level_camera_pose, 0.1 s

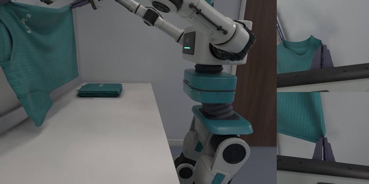R -417 -237 1218, -94 34 1, -34 -94 0, 4. L -424 -138 598, -93 37 1, -37 -93 0, 5. Base. Camera 399, 0 26 97, 100 -1 0
R396441554406534501466406500004 L394465399407537501463407500005 B500500500

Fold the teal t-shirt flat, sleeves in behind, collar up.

R396441554406534502466406500001 L394465399407537501463407500002
